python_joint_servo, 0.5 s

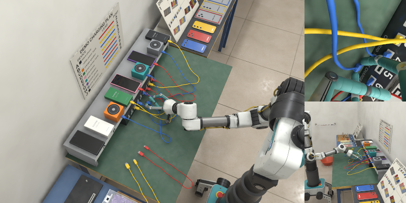R joints 3 18 -29 99 -26 -52 55, 645 -224 4, 82 -15 -55, 54 -10 84, 46, tips 0 54 154, 15 9 200, -15 9 199. Torso joints 433. Base. Camera 223 572 1385, 25 -49 -83, -90 -44 -1
arm.servo_j([0.061, 0.318, -0.507, 1.727, -0.457, -0.914, 0.964])
arm.gripper.move(0.046)
arm.move_thumb(0.000, 0.054, 0.154)
arm.move_index(0.015, 0.009, 0.200)
arm.move_middle(-0.015, 0.009, 0.199)
torso.move(0.433)
base.move(0.000, 0.000, 0.000)

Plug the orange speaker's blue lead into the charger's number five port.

arm.servo_j([0.061, 0.317, -0.507, 1.726, -0.457, -0.913, 0.965])
arm.gripper.move(0.028)
arm.move_thumb(0.000, 0.053, 0.154)
arm.move_index(0.006, 0.003, 0.199)
arm.move_middle(-0.006, 0.003, 0.200)
